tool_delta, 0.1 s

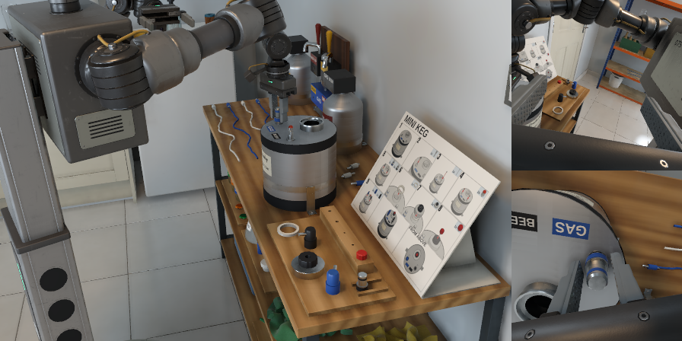R 35 605 1546, 0 100 0, -58 0 82, 34. L -252 346 1614, 47 11 -87, -87 -7 -48, 110. Camera 833, -2 45 89, 100 5 0

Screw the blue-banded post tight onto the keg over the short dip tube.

R500500500500500443500 L500500500
